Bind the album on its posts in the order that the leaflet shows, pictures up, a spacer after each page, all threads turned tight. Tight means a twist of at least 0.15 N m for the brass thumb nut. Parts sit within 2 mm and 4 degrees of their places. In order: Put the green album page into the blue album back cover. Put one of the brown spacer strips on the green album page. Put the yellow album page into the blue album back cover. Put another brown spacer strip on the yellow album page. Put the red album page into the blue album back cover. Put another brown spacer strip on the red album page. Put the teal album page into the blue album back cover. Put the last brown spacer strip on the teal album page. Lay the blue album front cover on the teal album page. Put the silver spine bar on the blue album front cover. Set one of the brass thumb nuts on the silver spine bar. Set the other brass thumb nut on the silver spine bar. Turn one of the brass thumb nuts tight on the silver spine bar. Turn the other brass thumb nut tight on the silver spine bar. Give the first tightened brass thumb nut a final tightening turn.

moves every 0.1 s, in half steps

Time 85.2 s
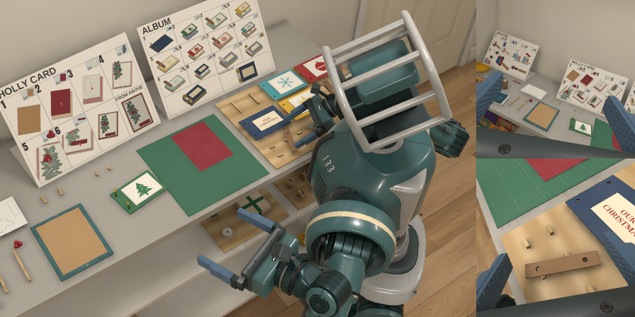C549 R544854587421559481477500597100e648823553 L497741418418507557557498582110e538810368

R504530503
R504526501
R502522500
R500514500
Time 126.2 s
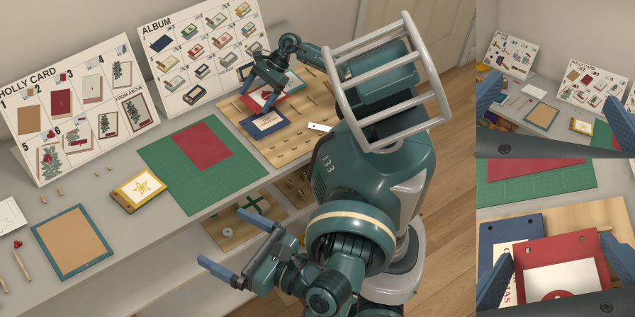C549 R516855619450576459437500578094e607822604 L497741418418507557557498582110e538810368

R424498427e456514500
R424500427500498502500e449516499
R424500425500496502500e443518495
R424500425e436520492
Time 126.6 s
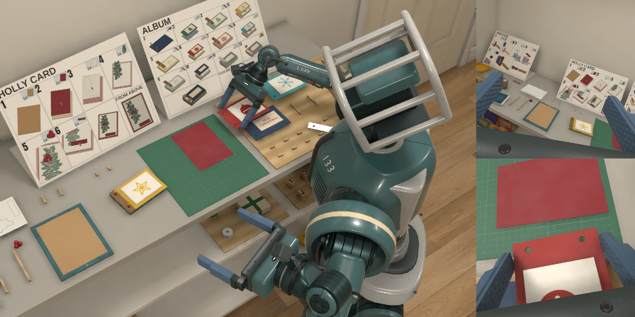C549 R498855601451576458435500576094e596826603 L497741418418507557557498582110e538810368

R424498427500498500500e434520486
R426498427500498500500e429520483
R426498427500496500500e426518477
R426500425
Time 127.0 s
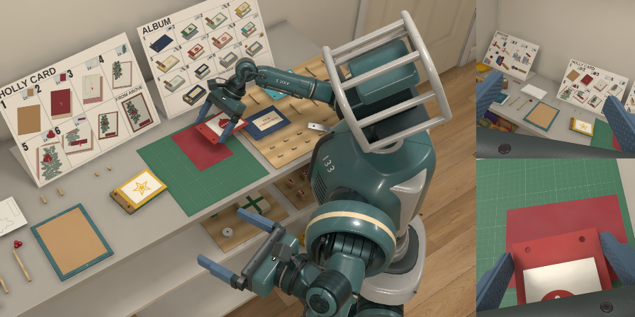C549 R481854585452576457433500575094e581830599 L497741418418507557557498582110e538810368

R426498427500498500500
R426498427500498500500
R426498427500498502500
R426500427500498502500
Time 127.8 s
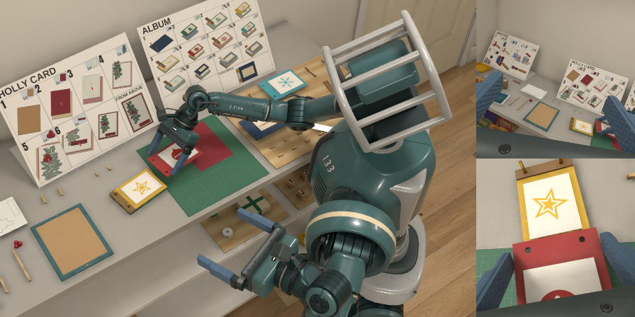C549 R449854552454576455430500572094e547830582 L497741418418507557557498582110e538810368

R428500429
R431500432500498500500
R442498445
R459498461
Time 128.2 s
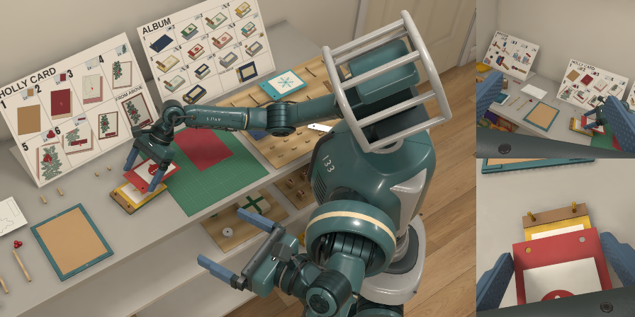C549 R434853538455576454429500570094e533824571 L497741418418507557557498582110e538810368

R477500479
R491500491
hold
hold
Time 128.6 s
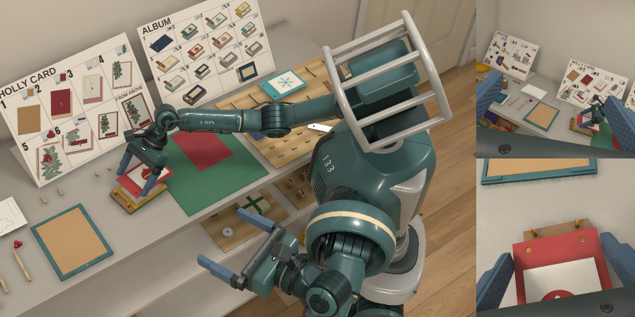C549 R431853535454576454429500571094e531822569 L497741418418507557557498582110e538810368

R491504491
R482506482
R477508477
R477510479
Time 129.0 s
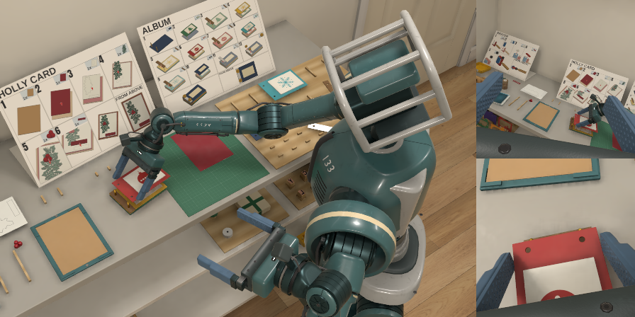C549 R428854532455576454429500570094e528820566 L497741418418507557557498582110e538810368

R484512486
R493512495
R500514500
R500514500
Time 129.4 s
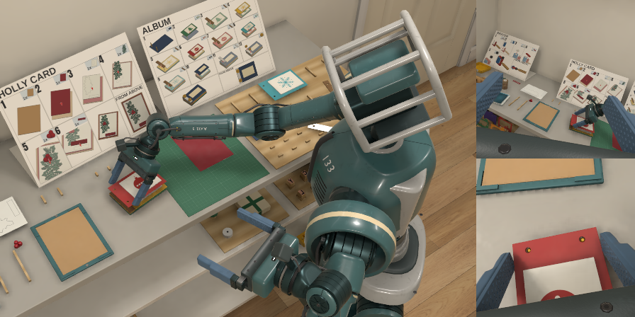C549 R426857530454576454429500571094e526819563 L497741418418507557557498582110e538810368

R500508500
hold
hold
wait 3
R498504502
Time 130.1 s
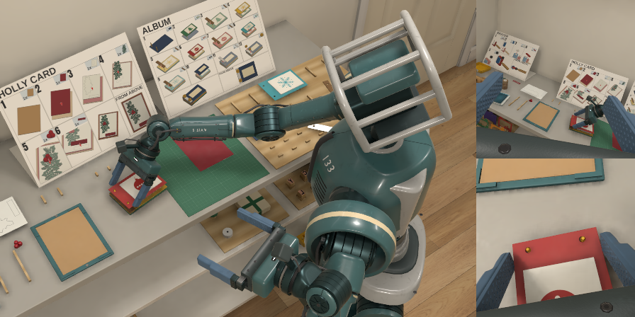C549 R426858530454576454429500571094e526819563 L497741418418507557557498582110e538810368

R498510502
R500516500
R502520500
R502524500
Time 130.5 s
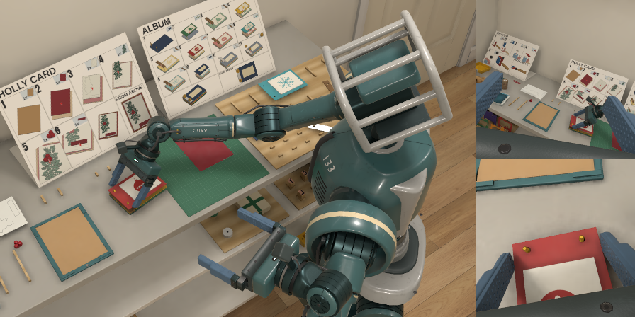C549 R426860530454575454429500571094e526819563 L497741418418507557557498582110e538810368

hold
R502524500501500496510
hold
hold
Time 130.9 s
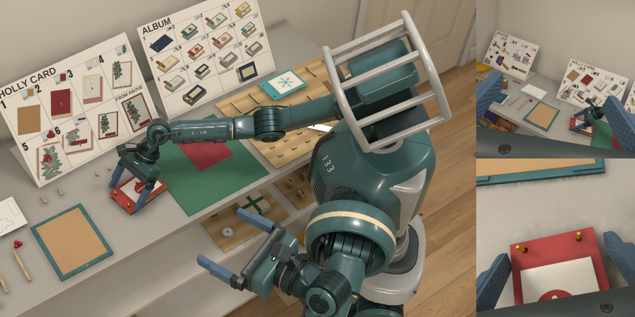C549 R426862530454576453429501570104e526819562 L497741418418507557557498582110e538810368

hold
R500496500e501504496
R502482502e504504499
R507464507
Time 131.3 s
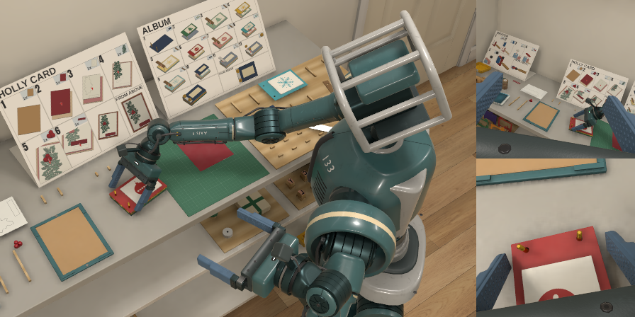C549 R426861530454576453429501570104e526820562 L497741418418507557557498582110e538809368

R523450521
R543448533500502502500
R565468546498504502500
R578490556496506503500
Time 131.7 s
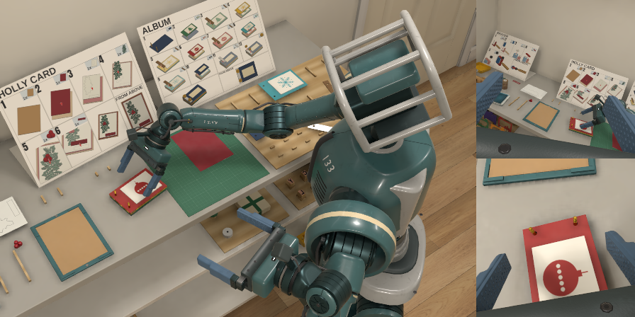C549 R433852535453576455430499571104e534825571 L497741418418507557557498582110e538810368

R585500562e584546554
R587502561498504502500
R587502561498506502500
R585502562496506503500
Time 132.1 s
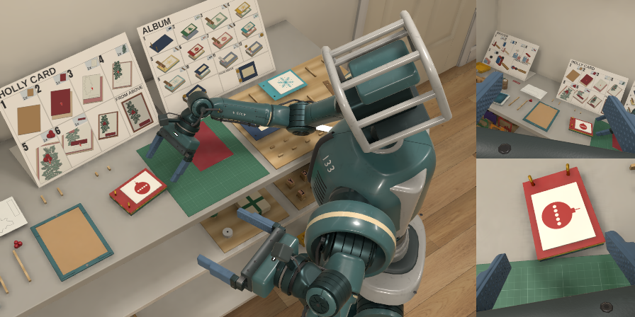C549 R453852550449574456434499575104e553833583 L497741418418507557557498582110e538810368

R585502564496504503500
R585502564498504502500
R585502562498506502500e593502534
R585502562496506503500e594498528
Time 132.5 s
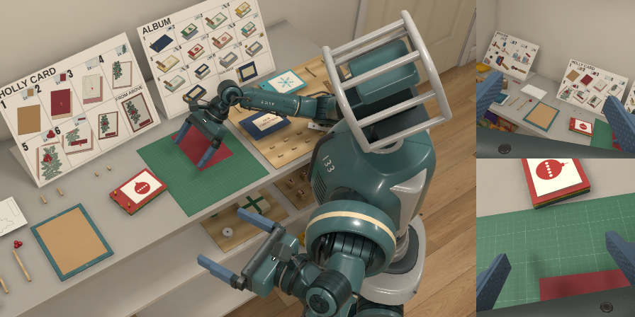C549 R471852564445572457437499578104e573835592 L497741418418507557557498582110e538810368

R585502564496504503500e596490528
R585502564498504502500e598484525
R585500564498506502500e597480518
R585502562498506502500e596478510
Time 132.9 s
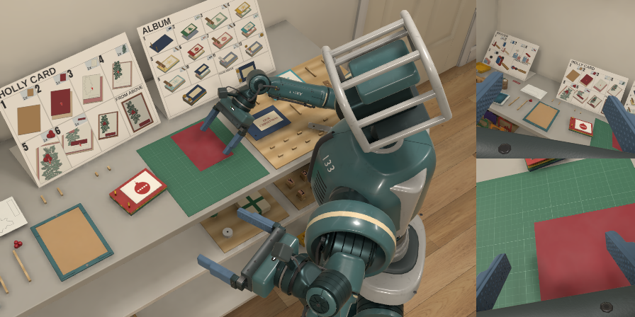C549 R490852577442570458440499580104e594832597 L497741418418507557557498582110e538810368

R585502562498506502500e591478502
R583502564498506502500e586480493
R583502566498506502500e579482484
R585502564498506502500e574486476
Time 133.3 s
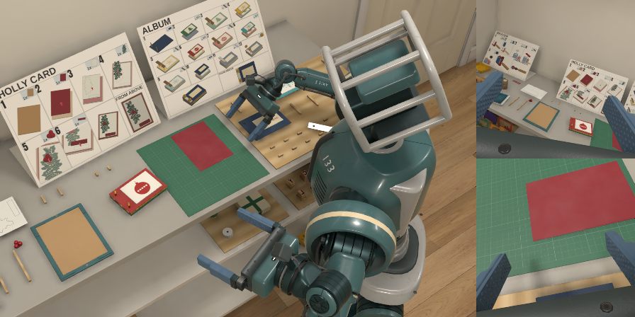C549 R505852589439568460444499583104e613828596 L497741418418507557557498582110e538810368

R585502564498506502500e565488471
R585502564498506502500e557490470
R585502564496506503500
R585504565496506503500
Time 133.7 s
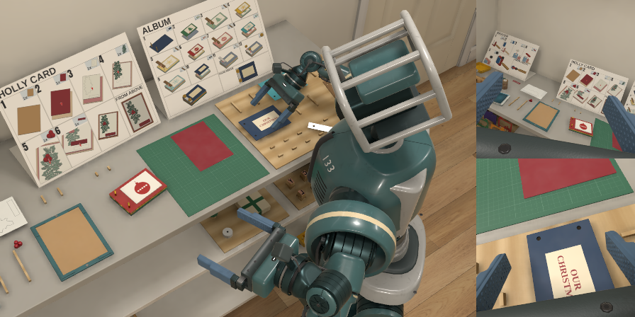C549 R524852603436567461447499585104e626826589 L497741418418507557557498582110e538810368

R585504565498506502500
R585504565498506502500
R585502565498506502500
R587502565498506502500
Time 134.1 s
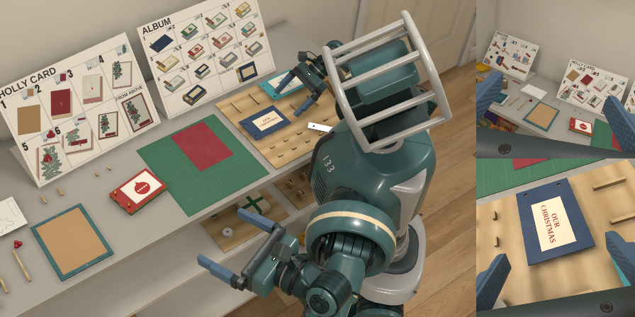C549 R542853617433565463451499587104e633823585 L497741418418507557557498582110e538810368

R585504564498506502500
R585504564498506502500
R585502564498506502500
R585502564498506502500
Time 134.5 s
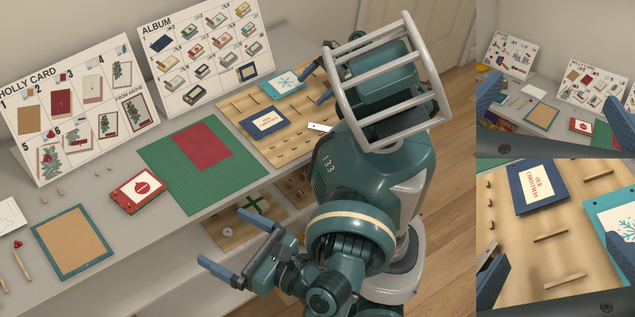C549 R563853632430562465455499589104e636820585 L497741418418507557557498582110e538810368

R581502562498506502500
R576502555498506500500
R558502541498504500500
R538502527
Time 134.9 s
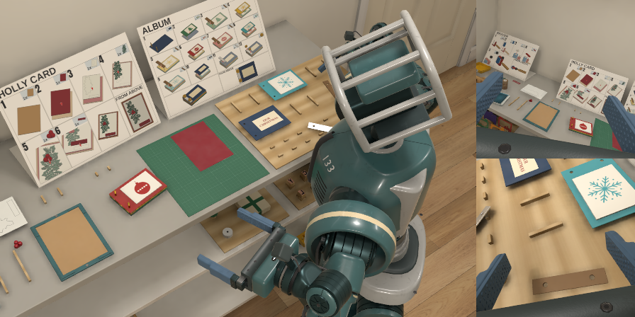C549 R578853643428561467458500591104e637816589 L497741418418507557557498582110e538810368

R516502516500502500500
R505502505
hold
hold
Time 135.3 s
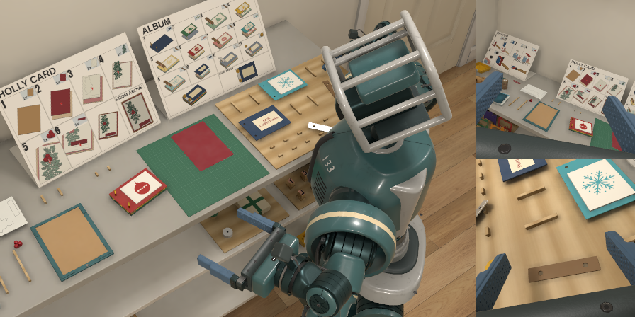C549 R581853645427561467459500591104e636815590 L497741418418507557557498582110e538810368

R500516500
R502534502
R502540502
R500536500
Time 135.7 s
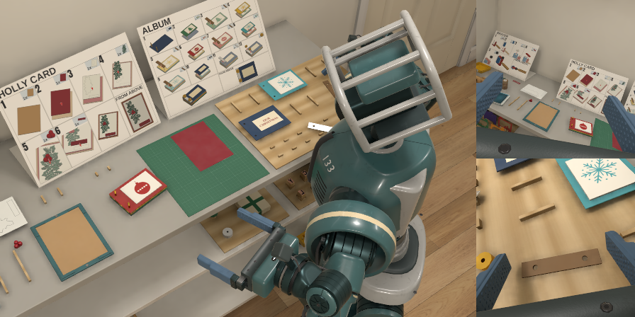C549 R581860645427560467459500591104e635817590 L497741418418507557557498582110e538810368

R500530500
R500524500
hold
R500504500
hold
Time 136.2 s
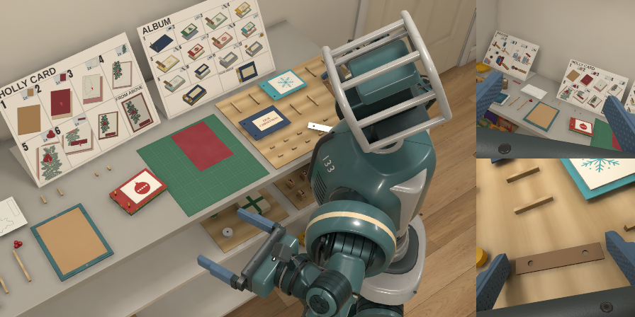C549 R581863645427560467459500591104e633818591 L497741418418507557557498582110e538810368

R500504500500500500480
hold
hold
hold
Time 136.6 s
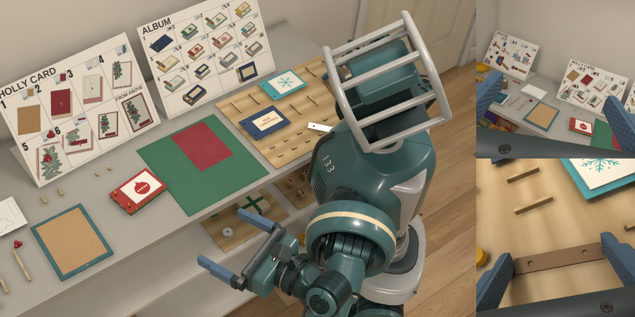C549 R581863645427560467459501591094e633818591 L497741418418507557557498582110e538810368

hold
hold
R500494500
R500478500
R485462490
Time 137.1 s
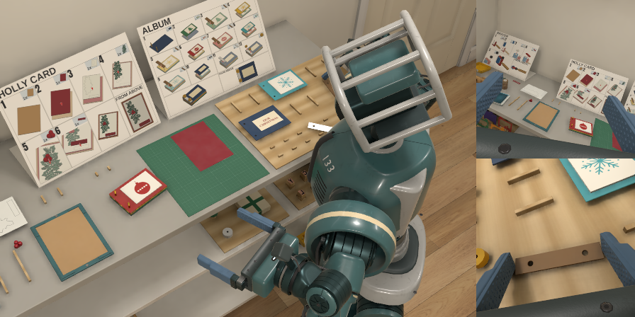C549 R581863645427560467459501591094e634817590 L497741418418507557557498582110e538810368

R462458473500498500500e510506483
R440466455500496500500
R426484445500494500500
R419496438498494502500
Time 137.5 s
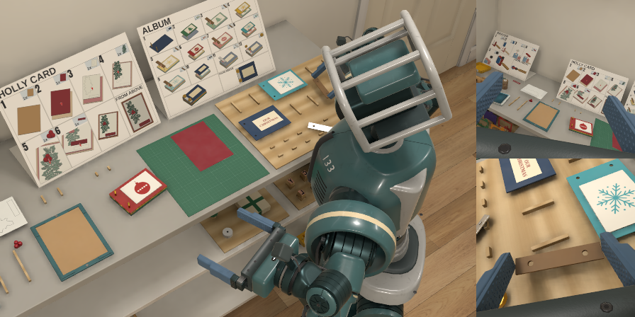C549 R569855637429561466457500590094e636820586 L497741418418507557557498582110e538810368

R415498438498494502500
R415498438500494500500
R417498438500494500500
R417498438500494502500
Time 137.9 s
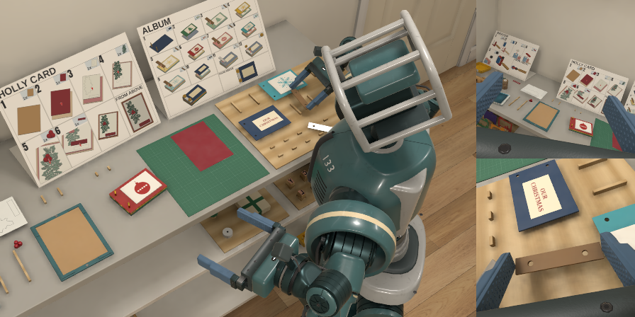C549 R551855623430561463453500588094e634823584 L497741418418507557557498582110e538810368

R417498438500494502500
R417498438500494500500
R417498438498494500500e469520510
R417498438498494500500
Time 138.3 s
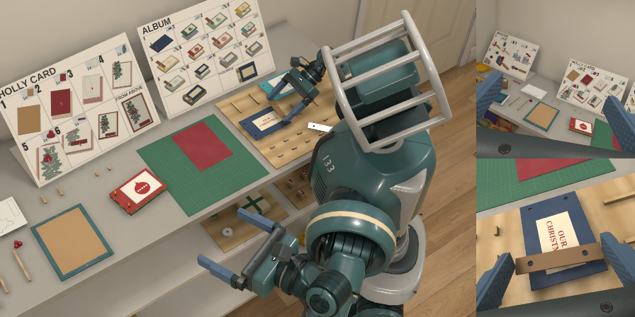C549 R533854610432561459449501586094e629827585 L497741418418507557557498582110e538810368

R417498438
R417498438500496500500
R418498440500494502500
R418498440500494502500
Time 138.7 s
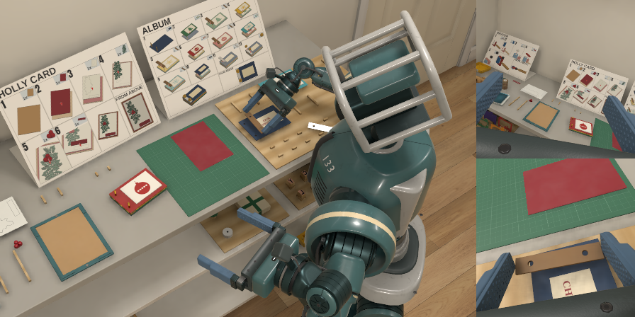C549 R515854596433561456446501584094e619830590 L497741418418507557557498582110e538809368

R418500440500494500500e438518516
R418500440500494500500e429520511
R418498440500494500500
R418500440500494500500
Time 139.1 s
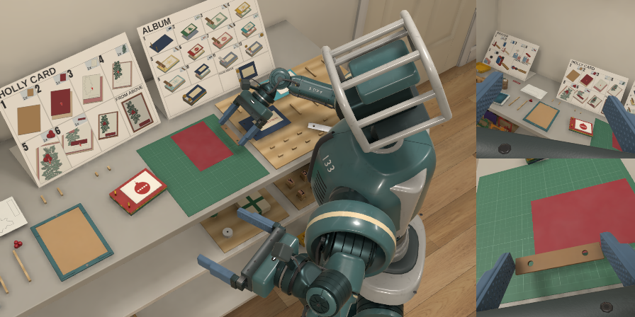C549 R499854585435560454442501582094e605834593 L497741418418507557557498582110e538809368

R418500440500496500500
R418500440500496500500
R416500440500494500500e411518481
R416500440500494500500e410516473
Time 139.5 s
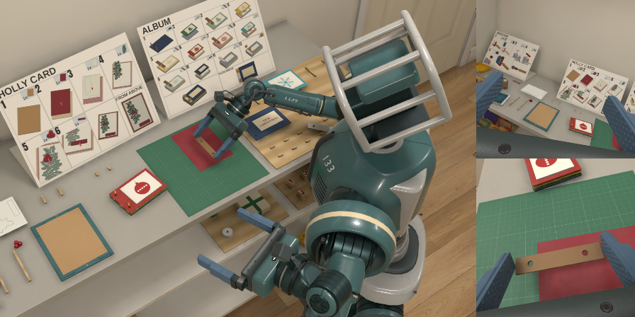C549 R479853570438560451438501579094e586837591 L497741418418507557557498582110e538809368

R417500438500496500500e412512471
R418500440500496500500e413506469
R418500440500494500500e413500467
R418500440502494500500e412494463
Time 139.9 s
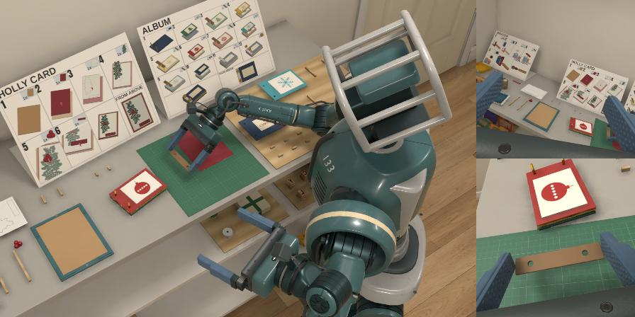C549 R461853556440560448435501576094e567839585 L497741418418507557557498582110e538810368

R418500440502496500500
R416500440500496500500
R416500440500494500500
R418500442500494500500
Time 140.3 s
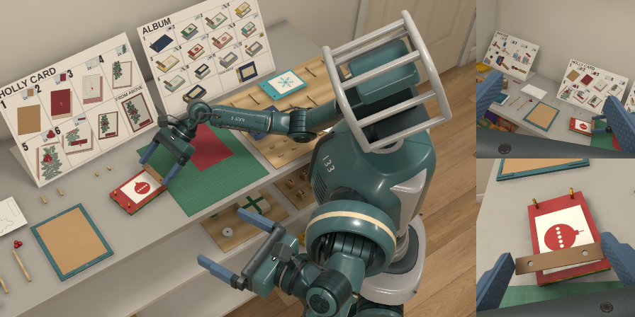C549 R445852545442561446432501574094e549835576 L497741418418507557557498582110e538810368

R422500446500496500500
R438502456500498500500
R455502468
R474502483500498500500
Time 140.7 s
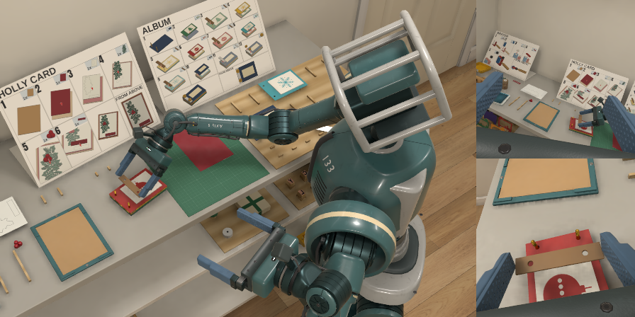C549 R429852533444561444430501571094e535828568 L497741418418507557557498582110e538810368

R489500493
hold
hold
hold
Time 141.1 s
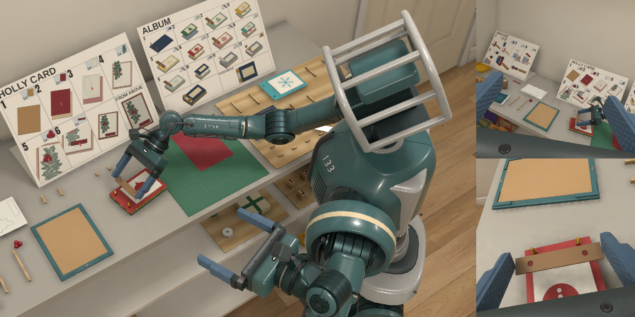C549 R428852532444561443429501571094e534827567 L497741418418507557557498582110e538810368

R493504491
R485506480500498500500
R481508476500496500500
R483510478500496500500
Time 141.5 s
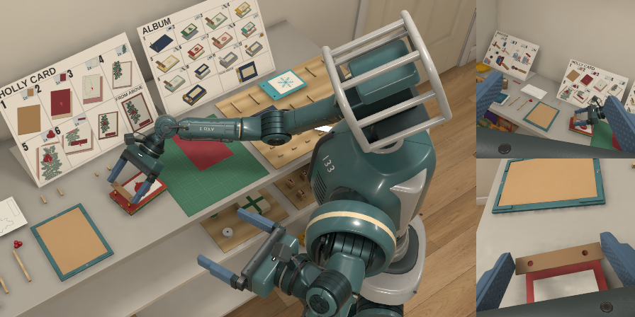C549 R425853529445561442428501570094e531825564 L497741418418507557557498582110e538810368

R490512487
R495514495
R498512500
R500510500
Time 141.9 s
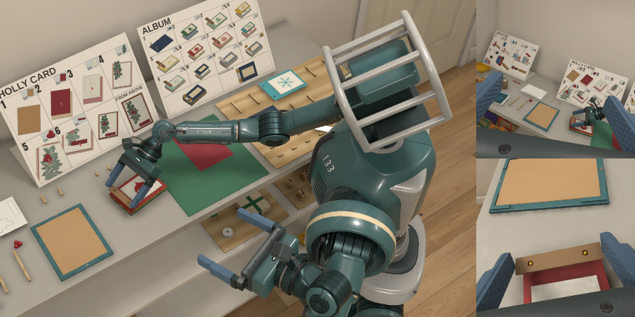C549 R424856527446560442427501569094e529823562 L497741418418507557557498582110e538810368

hold
hold
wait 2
R500502500
R498504500
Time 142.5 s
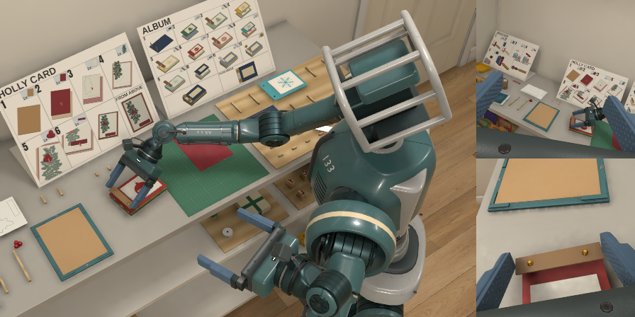C549 R424857527445560442427501569094e529824562 L497741418418507557557498582110e538810368

R498510498
R500514498
R502518500
R502520502502500500500
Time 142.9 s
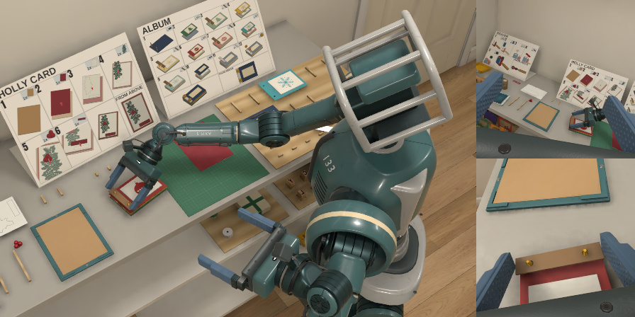C549 R424858526445559441427501569094e529823561 L497741418418507557557499582110e538810368

R502522502
R502522502504500497510
hold
hold
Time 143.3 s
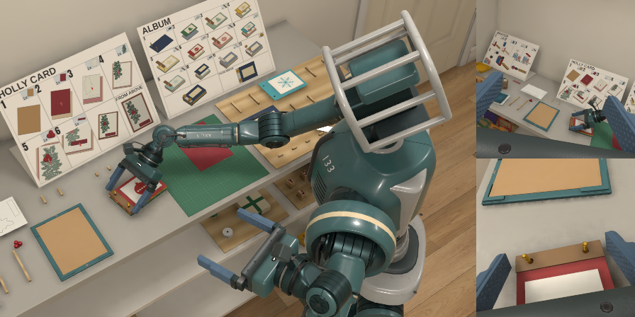C549 R424861527446561442427501569104e529824561 L497741418418507557557498582110e538810368

hold
R500494500
R502482502
R507466509500500500496e509508509
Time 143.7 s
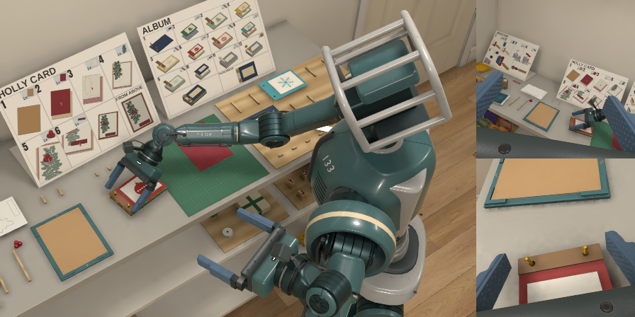C549 R424858527445561442428500569103e529824562 L497741418418507557557498582110e538810368

R526458527
R544458547498502500500
R561474565
R572490573500502500500
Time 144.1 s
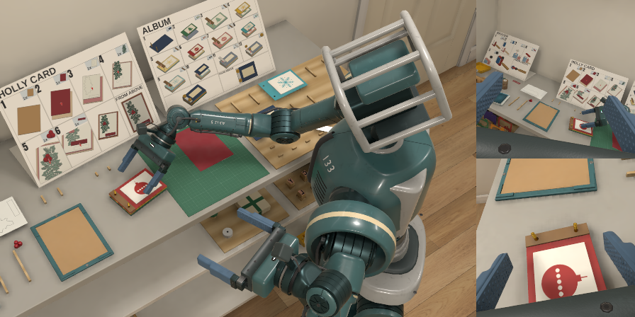C549 R435851538444560443429500570100e538829570 L497741418418507557557498582110e538810368

R575500577500502500500
R575502577498504500500e573524547
R575502577e572520543
R575500577500502498500e572512545
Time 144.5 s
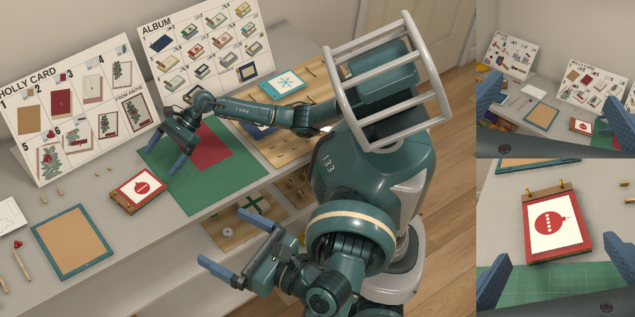C549 R449851553443560444430500572100e554835581 L497741418418507557557498582110e538810368

R575500577500502498500e572506545
R575500577500502500500e574502541
R575500579500502500500e574500539
R573500579500504500500e573494535
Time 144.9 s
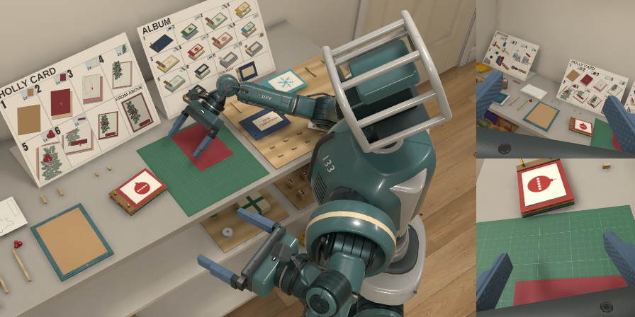C549 R467851572441561446432500574100e570835590 L497741418418507557557498582110e538810368

R573500577e571490531
R575500577500502500500e570488527
R573500577498504500500
R573500577
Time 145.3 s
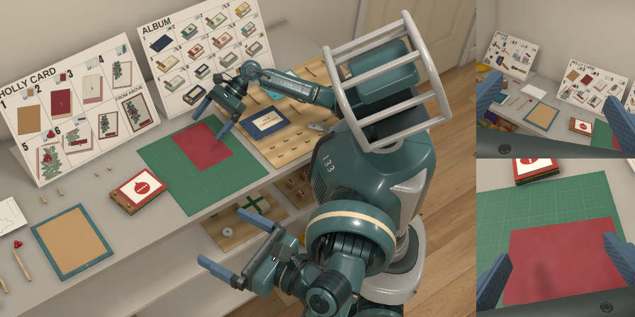C549 R483851589440560447435500576100e585833596 L497741418418507557557498582110e538810368

R573500577500502500500
R573500577500504500500
R573500577e550484510
R573500577500502498500e543486506
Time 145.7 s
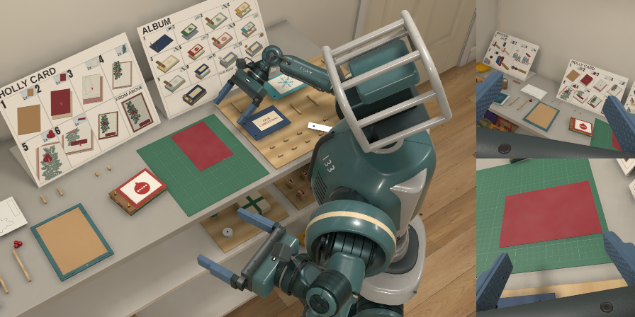C549 R497851604438560449436500577100e598829600 L497741418418507557557498582110e538810368

R573500577500504498500
R573502579
R573502577502504500500
R573500577
